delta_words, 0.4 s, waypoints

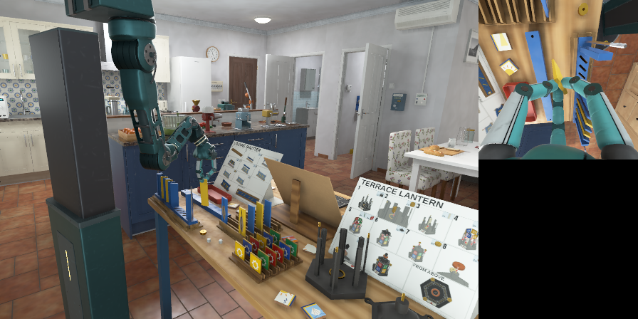R -150 404 1215, -2 100 -6, -100 -3 -6, 4, tips 0 -8 151, 13 7 154, -7 4 151. Base. Camera 589, 0 25 97, 100 -2 0

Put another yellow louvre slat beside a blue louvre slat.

R left 99 away 15 tipnear 2 ccw 13 tipleft 2 close 4t500505498i485492492m509494495 B500500500
